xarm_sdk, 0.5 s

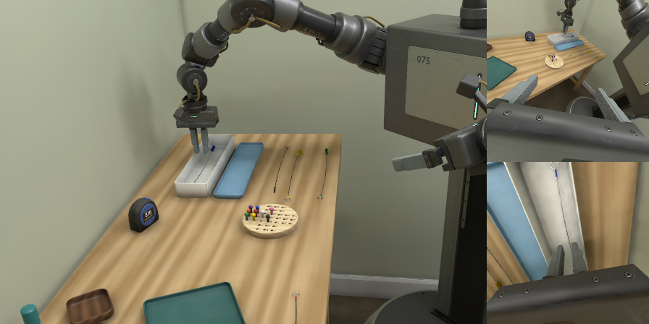R 478 -535 70, 0 0 -100, 70 -72 0, 15. L 456 200 290, -6 -88 -47, -100 5 4, 110. Camera 1101 671 650, -48 -77 -42, -82 56 -8
right.set_servo_cartesian([477.6, -535.2, 70.0, -179.9, 0.0, 44.2])
right.set_gripper_position(118)
left.set_servo_cartesian([456.0, 199.8, 290.0, 175.2, -62.1, -88.5])
left.set_gripper_position(850)

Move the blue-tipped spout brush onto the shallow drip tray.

right.set_servo_cartesian([478.2, -534.3, 57.2, -179.9, 0.0, 44.2])
left.set_servo_cartesian([455.9, 199.6, 290.1, 175.2, -62.1, -88.5])
